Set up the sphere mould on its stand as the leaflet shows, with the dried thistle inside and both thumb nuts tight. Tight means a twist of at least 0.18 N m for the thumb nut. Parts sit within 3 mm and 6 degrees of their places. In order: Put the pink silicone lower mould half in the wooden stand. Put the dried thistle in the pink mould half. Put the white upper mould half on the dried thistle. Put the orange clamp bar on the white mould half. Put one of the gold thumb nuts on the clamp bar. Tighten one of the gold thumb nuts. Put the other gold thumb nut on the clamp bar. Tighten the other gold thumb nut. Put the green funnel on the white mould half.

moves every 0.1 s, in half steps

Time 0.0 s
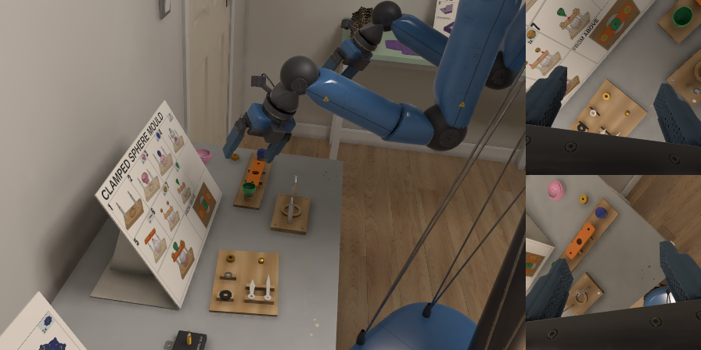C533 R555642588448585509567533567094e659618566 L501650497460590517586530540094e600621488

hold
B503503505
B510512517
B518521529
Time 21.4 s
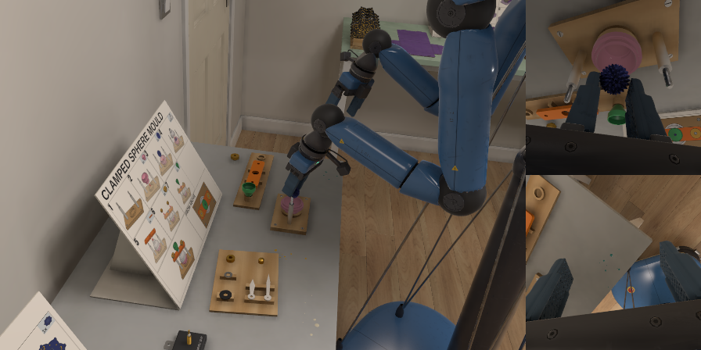C533 R565667591471595509578519560094e650649565 L530689523474595519441500419030e610647467

L500518498
L500514498
L500512500
L500512500
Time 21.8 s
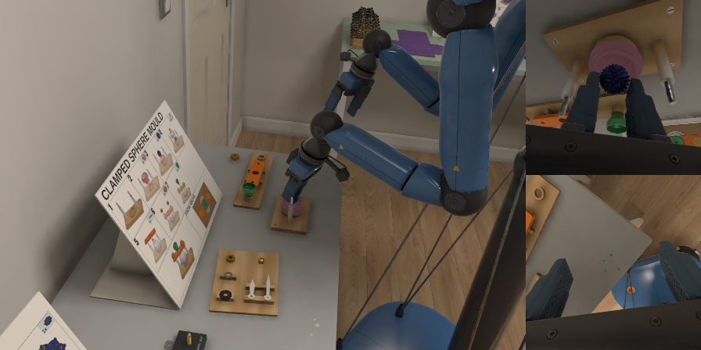C533 R565667591471595509578519560094e650649565 L530693522474595519441500419030e611646467

L500512500
L500512500
hold
hold
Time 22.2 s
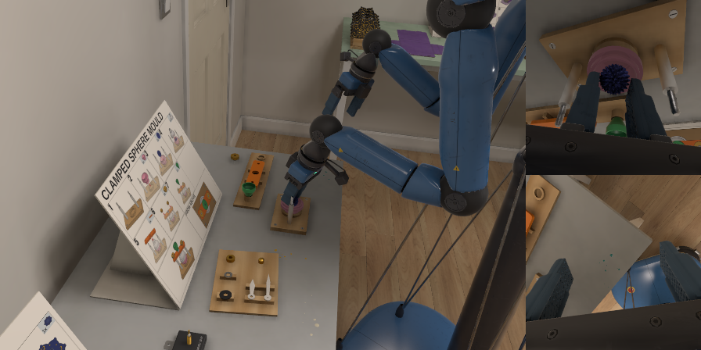C533 R565667591471595509578519560094e650649565 L530695522474595519441500419030e611646466

hold
L502500500500500500509
hold
hold
hold
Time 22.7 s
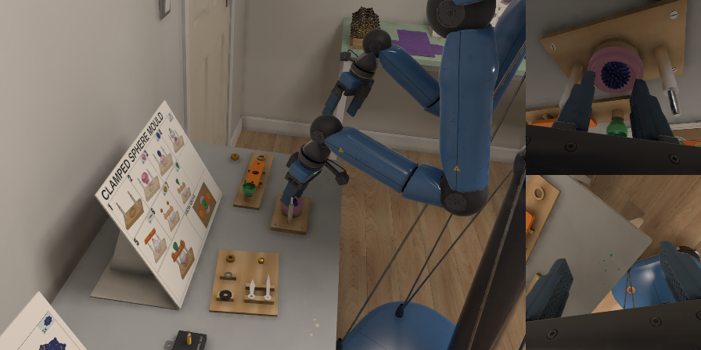C533 R565667591471595509578519560094e650649565 L530695522474595519441500419039e611646466

hold
hold
L500476500
L498450498500498500497
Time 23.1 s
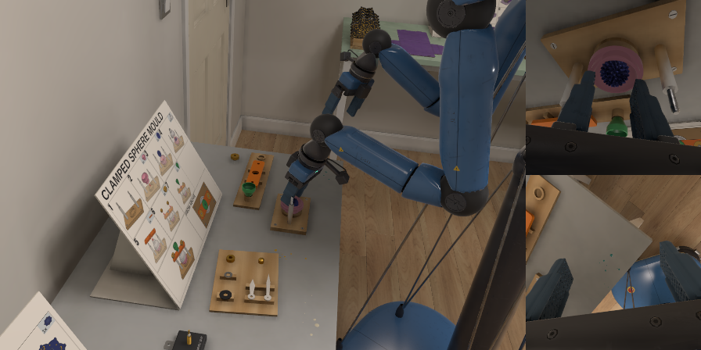C533 R565667591471595509578519560094e650649565 L530693522474595519441500419039e611646466

L495424493498496500500
L491410484498492498500
L478434458499482494500
L466470431500470492500
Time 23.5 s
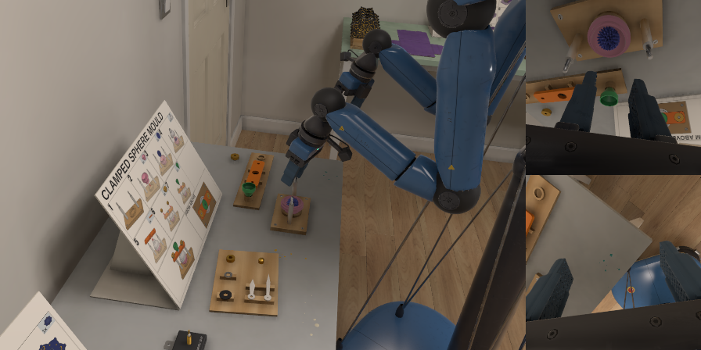C533 R566667591471595509578519560094e650649565 L529678520474595517445501416036e608648470

L458488419498462491500
L459492415496462491500
L462494414495462493500
L466494413495460493500
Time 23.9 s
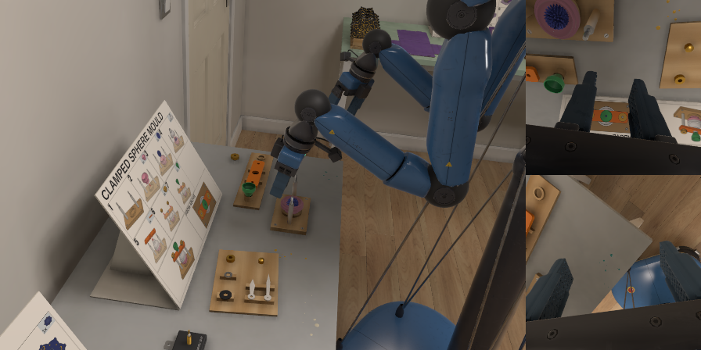C533 R565667591471595509578519560094e650649565 L519675500477597509473502404036e604649477

L468494413495460493500
L470496412495462493500
L475498407495462495500
L483500402495462497500
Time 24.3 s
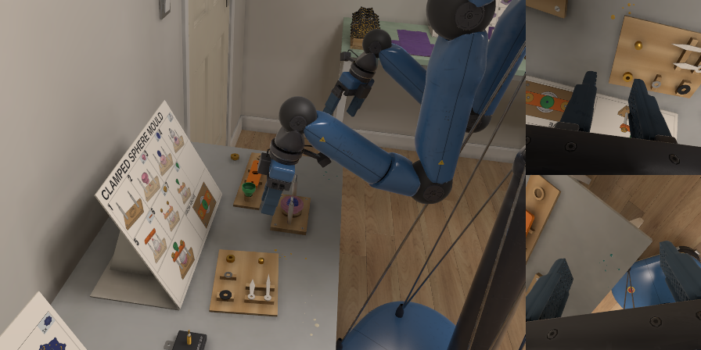C533 R565667591471595509578519560094e650649565 L514674483481598502498501400036e597650480

L490504395494462499500
L500506389496460501500
L508510387495462503500
L513512386497464503500
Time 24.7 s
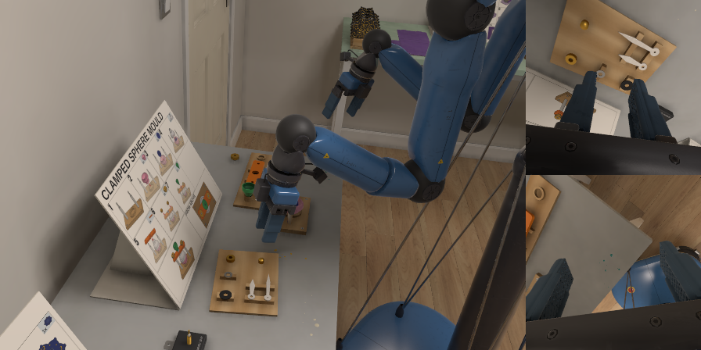C533 R565667591471595509578519560094e650649565 L513675457482598493530499405036e594650481

L517512387497464505500
L519512385495464505500
L521514386495466505500
L521516386497466505500
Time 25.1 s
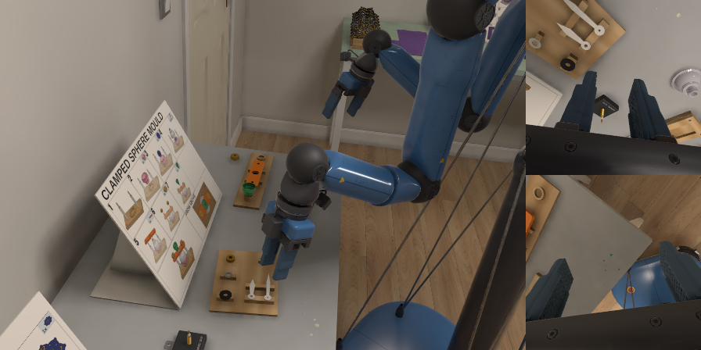C533 R565667591471595509578519560094e650649565 L516677436481597487551499414036e591650480

L521514386497466505500
L522516388495466505500
L522520390495468503500
L521524396495470503500
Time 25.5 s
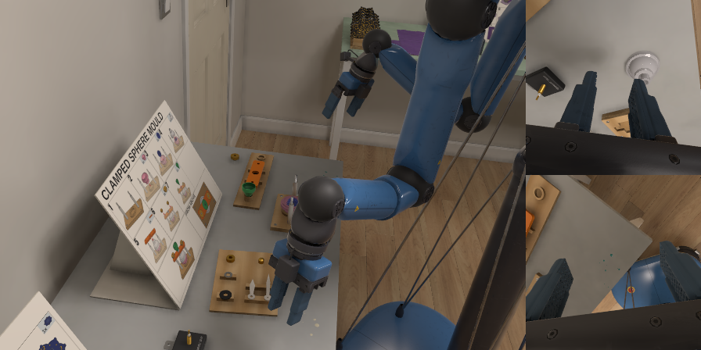C533 R565667591471595509578519560094e650649565 L521682409481596480572500431036e586649475

L515530423497478503500
L508532455497488503500
L502520480498494502500
hold
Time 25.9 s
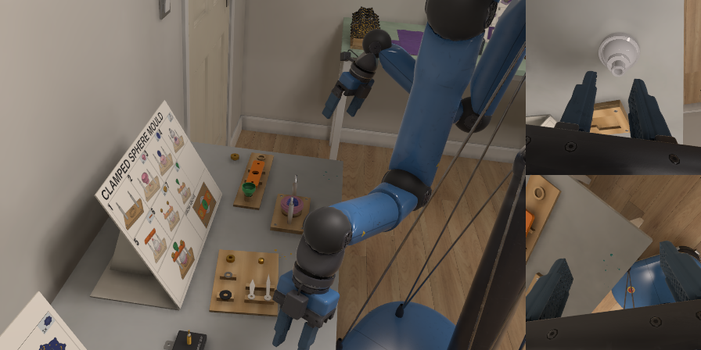C533 R565667590471595509578519560094e650649565 L523687397482596477580501439036e583649471

L500500500
hold
L500504498500500500497
L500516492500500500496
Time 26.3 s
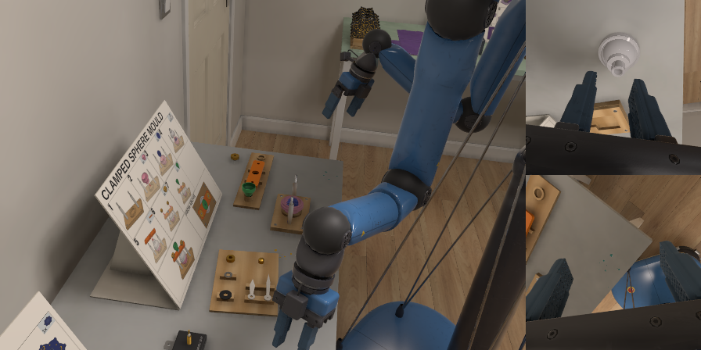C533 R565667591471595509578519560094e650649565 L523688397482595477580500440036e584649471

L499530485
L497534485
L496532489500500500497
L495528493
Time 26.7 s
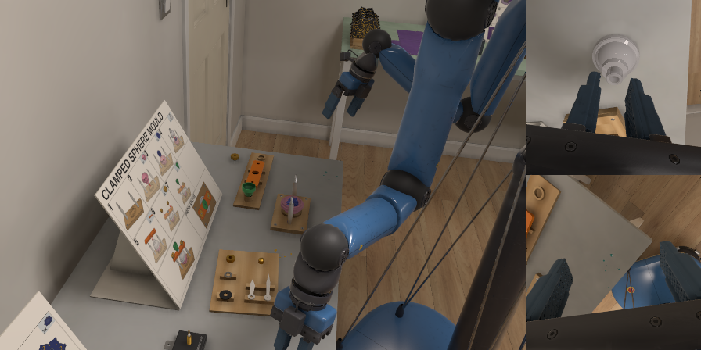C533 R565667591471595509578519560094e650649565 L523695394482596477580500440029e583649470

L497524495500500500497
L497512497
hold
L500500500
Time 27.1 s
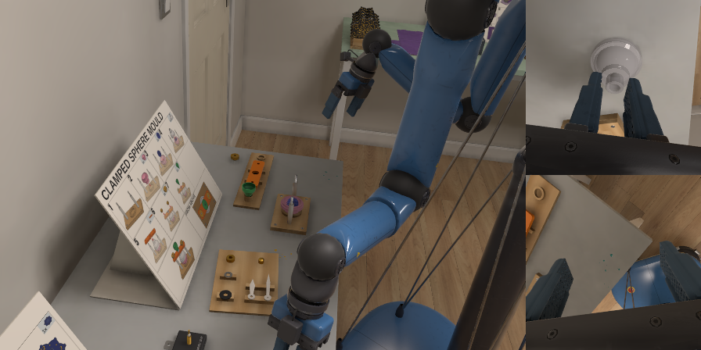C533 R565667591471595509578519560094e650649565 L522698394482596477580500440026e582649470

L502500500500500500497
hold
L500498500500500500497
hold
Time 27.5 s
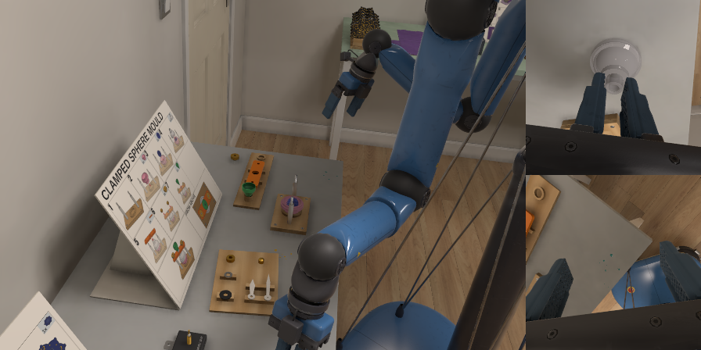C533 R565667591471595509578519560094e650649565 L522698394482596477580500440020e582649470

L500500500500500500497
L500500500
L500500500500500500497
hold
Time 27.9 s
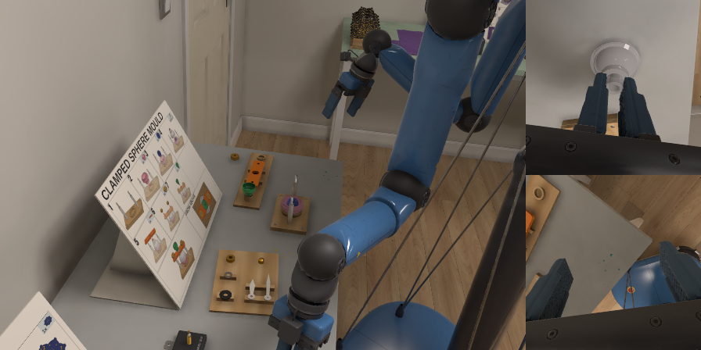C533 R565667591471595509578519560094e650649565 L522698394482596477580500440016e582649470

hold
L500500500500500500496
L500500500500500500509
hold
L500500500500500500497
L500500500500500500496
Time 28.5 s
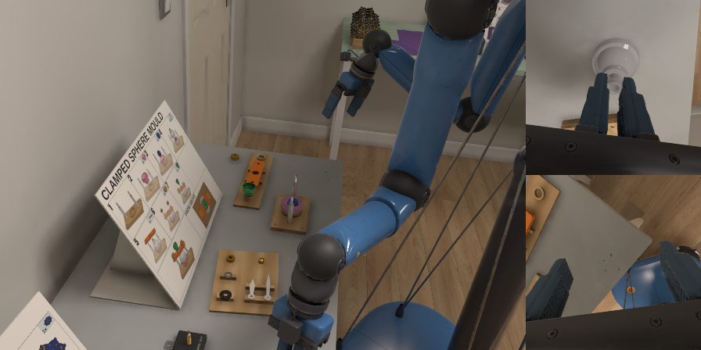C533 R565667591471595509578519560094e650649565 L522698394482596477580500440016e582649470

L500500500500500500509
hold
hold
hold
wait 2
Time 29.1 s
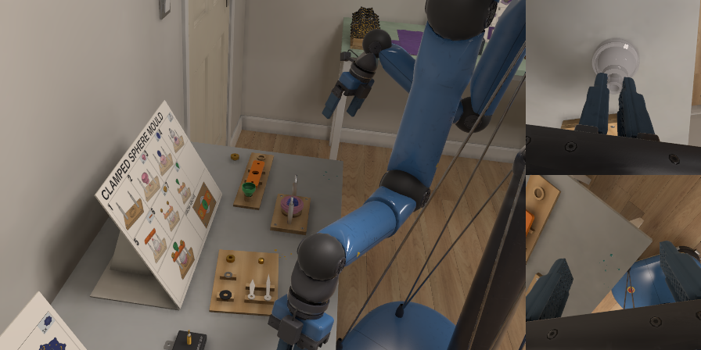C533 R565667591471595509578519560094e650649565 L522698394482596477580500440016e582649470

L500478500
L500452500
L499424504
L497408514500504500500
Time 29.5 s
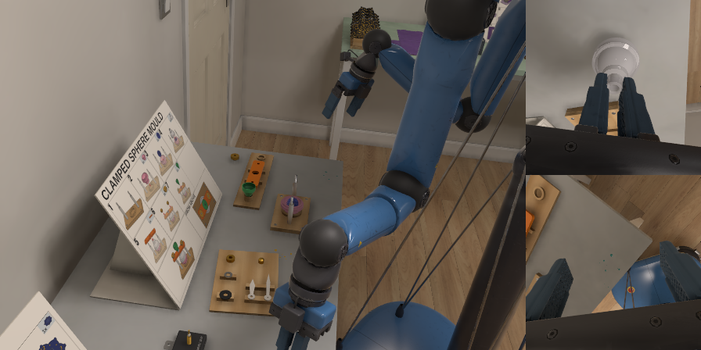C533 R565667591471595509578519560094e650649565 L522688394482596476580500440016e582649469

L494408538500512498500
L488424563503518497500
L485452587503524495500
L482476601503530495500
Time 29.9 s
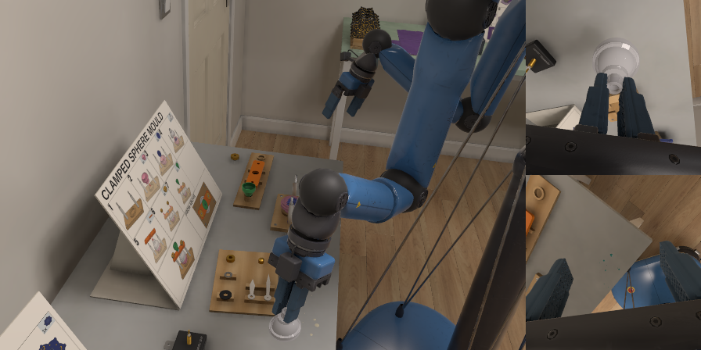C533 R565667590471595509578519560094e650649565 L520672406481596479572499430016e582649471

L481490606503532495500
L482496609503532495500
L482498611503532497500
L482498611505532497500
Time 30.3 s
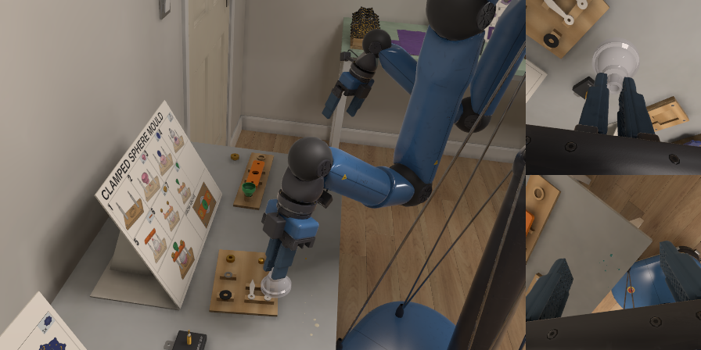C533 R565667591471595509578519560094e650649565 L515670430481597485553497415016e587650478

L482500609505532497500
L484500609503534497500
L486498612502534498500
L490498612504534499500
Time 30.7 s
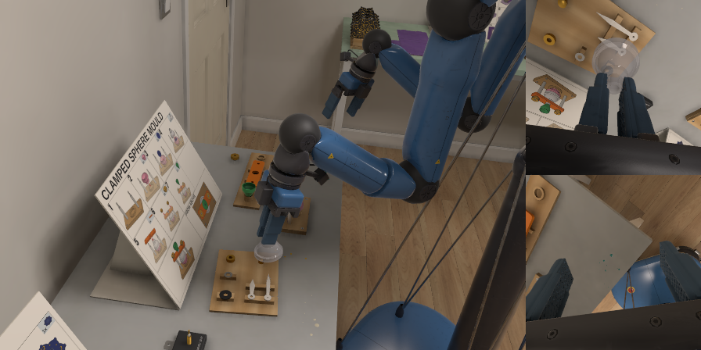C533 R565667591471595509578519560094e650649565 L512670454480598491531498405016e591650480

L496498610504536499500
L506500606504538499500
L515502601504538501500
L522502597504538501500
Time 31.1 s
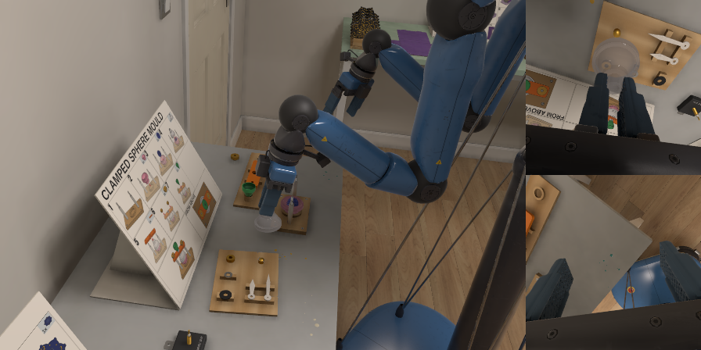C533 R565667591471595509578519560094e650649565 L513670477479598498504499400016e596650480

L529502592504538501500
L531502591503538503500
L534502589503538503500
L536502588503538503500
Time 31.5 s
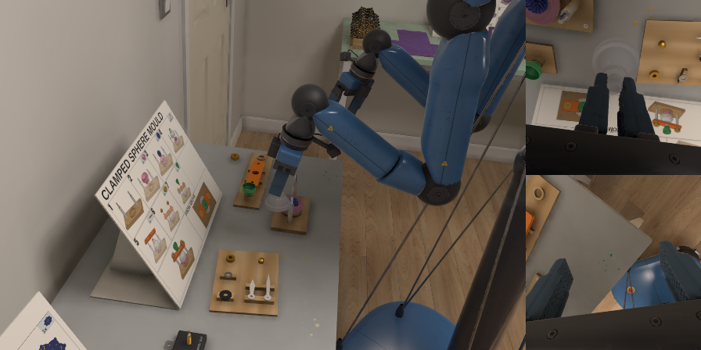C533 R565667591471595509578519560094e650649565 L519670496478597506476500403016e602649478

L538504588503538505500
L538504588503538505500
L539506584503536505500
L535512575505532505500
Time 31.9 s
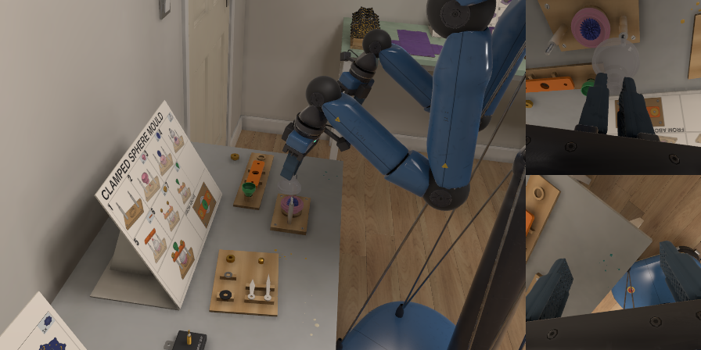C533 R565667591471595509578519560094e650649565 L527671515477596513451500413016e604648473

L524534550503522505500
L513552525502512502500
L506554510
L503546503
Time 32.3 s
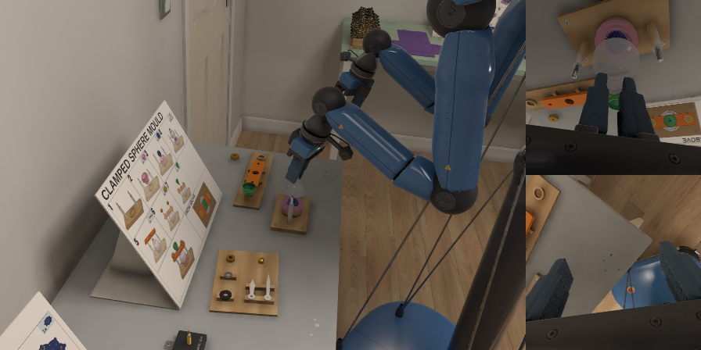C533 R565667591471595509578519560094e650649565 L530680522476596517442500419016e607647469

L502526500
L500508500
hold
hold
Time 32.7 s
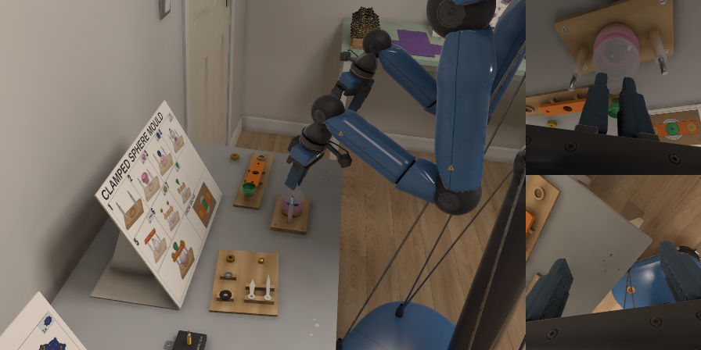C533 R565667591471595509578519560094e650649565 L530684522476596517442500419016e608647468

L500508500
L500516500
L500518500
L500514500
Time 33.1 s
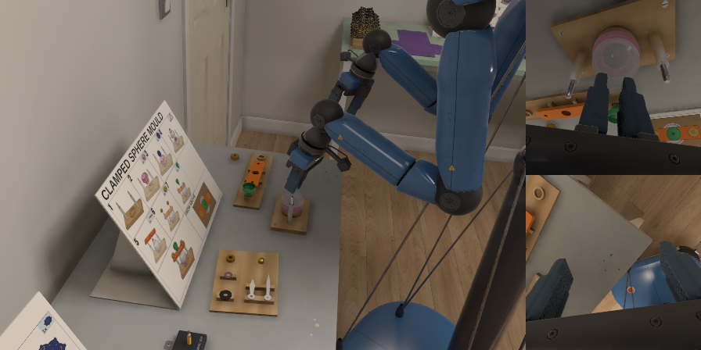C533 R565667591471595509578519560094e650649565 L530687522476596517442500419016e609647468

L500512500
L500512500
L502512498
L500510498500500498509
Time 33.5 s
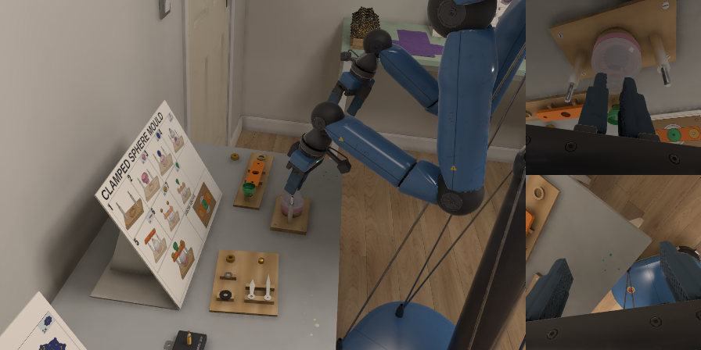C533 R566667591470595509578519560094e650649565 L531688522475595517442499419017e609647467

L500508500
hold
hold
L500506500500500500500
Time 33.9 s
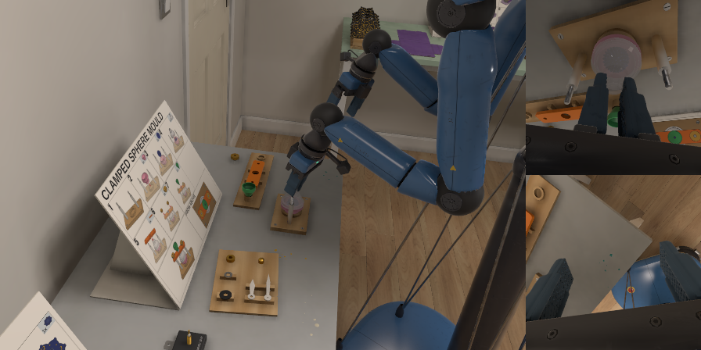C533 R566667591471595509578519560094e650649565 L530688522476596517442500419017e609647467

hold
hold
L500502500500500500510
hold
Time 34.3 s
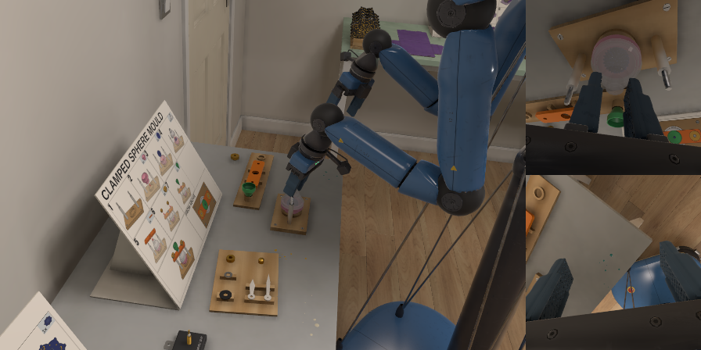C533 R566667591471595509578519560094e650649565 L531689522476595517442500419027e609647467

hold
hold
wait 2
L500488500
L500476500
